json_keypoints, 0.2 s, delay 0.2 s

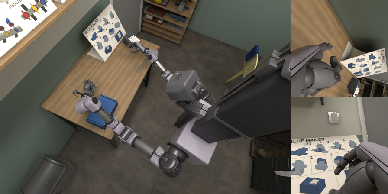R 768 -407 934, 72 50 -47, 69 -48 55, 17, tips 15 24 124, 22 69 125, 5 44 74, -11 40 66, -27 37 60. L 719 57 1070, 13 -98 13, -65 1 76, 0, tips 31 -83 87, 30 -143 97, 5 -40 64, -11 -38 59, -27 -36 54. Base. Camera 210 342 1940, 16 -40 -90, -82 -56 10
{"right": {"points": [680.9, -468.0, 989.9, 755.1, -398.6, 923.4, 780.5, -416.2, 943.7], "thumb": [15.3, 24.1, 124.3], "index": [22.4, 68.6, 125.4], "middle": [5.0, 43.5, 74.4], "ring": [-11.3, 40.0, 66.2], "little": [-27.0, 37.4, 59.6]}, "left": {"points": [702.8, 174.5, 1054.7, 712.4, 56.7, 1077.5, 725.5, 56.5, 1062.3], "thumb": [31.1, -83.2, 87.5], "index": [30.3, -143.0, 97.0], "middle": [5.0, -40.0, 63.8], "ring": [-11.3, -37.9, 59.0], "little": [-26.9, -36.4, 54.4]}, "base": [0.0, 0.0, 0.000]}

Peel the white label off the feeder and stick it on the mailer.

{"right": {"points": [680.6, -468.2, 989.7, 754.8, -398.9, 923.1, 780.0, -416.3, 943.2], "thumb": [15.3, 24.0, 124.4], "index": [22.0, 68.3, 125.6], "middle": [5.0, 43.6, 74.6], "ring": [-11.3, 40.3, 66.7], "little": [-27.0, 37.4, 60.3]}, "left": {"points": [701.8, 174.4, 1054.6, 711.7, 56.5, 1077.2, 724.8, 56.4, 1062.0], "index": [29.9, -143.6, 96.6], "middle": [5.0, -40.0, 64.4], "ring": [-11.3, -38.3, 59.5], "little": [-27.0, -36.4, 54.4]}, "base": [50.8, 32.4, -0.180]}
